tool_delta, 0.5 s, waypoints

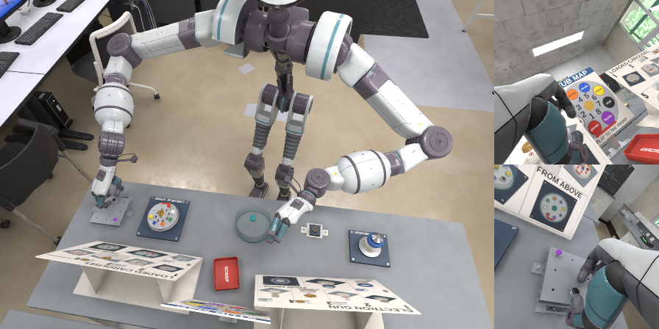R -575 1077 610, -4 100 -5, -46 -6 -88, 12, tips 24 35 133, 26 81 135, 9 54 93. L 64 930 364, -44 64 -63, 37 77 52, 14, tips 24 -34 133, 26 -83 136, 9 -54 93. Camera 1104, -2 81 59, 100 2 0

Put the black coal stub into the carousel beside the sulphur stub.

R500499517500500500499t501500500i500500500m500500500 L500500500500500500501t500501500i500500500m500500500
